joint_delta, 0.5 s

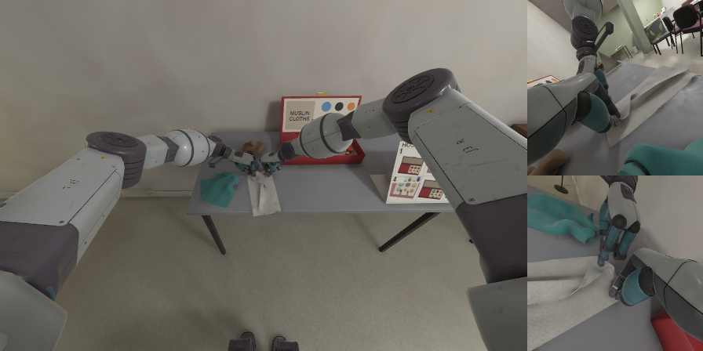R joints 102 18 -140 73 124 -8 -18, 781 -28 21, 1 -1 -100, 64 77 0, 0, tips 12 58 150, 27 54 151, 9 55 82. L joints 85 23 -117 48 -6 59 67, 765 55 35, -3 -38 -92, 8 92 -38, 0, tips 17 -50 153, 26 -62 154, 9 -54 86. Torso joints 554. Base. Head 0 48. Camera 126 0 733, 67 0 -74, 0 -100 0

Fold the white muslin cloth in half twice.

R500500499500500500501500t511519493i503484492m500500497 L501500501502500497499500t507475490i504525488m500499494 B500500500 E500500
